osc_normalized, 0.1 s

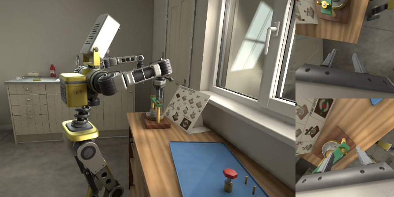R 492 -82 234, 0 -1 -100, -84 -54 1, 68. L 548 266 281, 0 0 -100, -89 46 0, 50. Base. Camera -328 -1094 546, 56 79 -24, 82 -57 3

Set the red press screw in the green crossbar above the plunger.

[-0.036, -0.147, 0.020, -0.025, 0.017, -0.059, -0.24, 0.000, 0.000, 0.000, 0.000, 0.000, 0.000, 0.08, 0.000, 0.000, 0.000]
